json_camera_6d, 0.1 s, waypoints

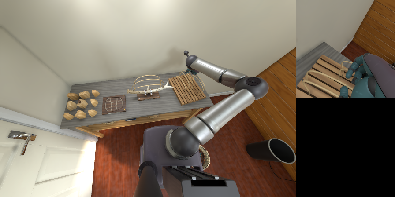R 365 -233 882, -13 30 95, 94 -28 21, 9, tips 18 30 106, 18 64 107, 7 44 74, -10 40 66, -21 39 59. Base. Head 0 60. Camera 865, 0 -50 -87
{"arm": {"position": [0.365, -0.233, 0.882], "rotation": [-0.325, -0.914, 0.243, 0.937, -0.276, 0.214], "gripper": 0.009, "thumb": [0.018, 0.030, 0.106], "index": [0.018, 0.064, 0.107], "middle": [0.007, 0.044, 0.074], "ring": [-0.010, 0.040, 0.066], "little": [-0.021, 0.039, 0.059]}, "base": [0.000, 0.000, 0.000], "head": [0.001, 1.048]}

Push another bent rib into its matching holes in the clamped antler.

{"arm": {"position": [0.381, -0.228, 0.895], "rotation": [-0.286, -0.928, 0.241, 0.953, -0.248, 0.175], "gripper": 0.009, "thumb": [0.018, 0.030, 0.106], "index": [0.017, 0.064, 0.107], "middle": [0.007, 0.044, 0.074], "ring": [-0.010, 0.040, 0.066], "little": [-0.021, 0.039, 0.059]}, "base": [0.001, 0.000, -0.001], "head": [-0.004, 1.038]}
